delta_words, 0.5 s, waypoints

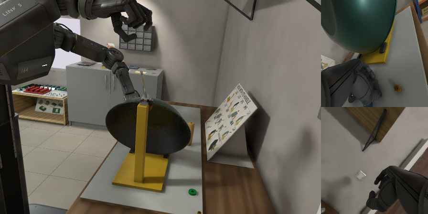R -40 30 564, 63 77 -10, 76 -64 -12, 10, tips 14 23 90, 14 56 92, 5 36 62, -9 34 55, -18 33 50. L -54 528 984, 3 100 -4, -59 5 81, 5, tips 15 -27 90, 15 -53 92, 5 -36 62, -8 -34 55, -18 -33 50. Base. Camera 538, 3 33 94, 100 -8 0

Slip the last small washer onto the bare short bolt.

R right 0t500500500i500500500m500500499r500500500l500500499 L right 0 tipaway 0 close 5t500497500i501506499m500500500r500500500l500500500 B500500500
